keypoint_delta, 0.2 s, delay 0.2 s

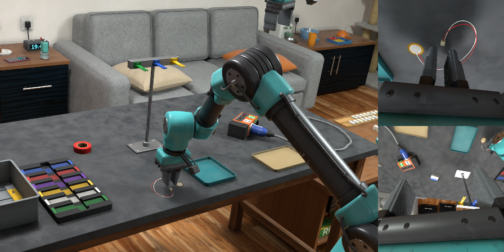R 309 349 1640, 0 100 0, -55 0 -84, 94. L 31 829 1476, -3 100 7, -88 0 -47, 16. Camera 862, 4 40 92, 99 -11 0

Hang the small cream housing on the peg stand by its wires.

L500511502499501503502501498
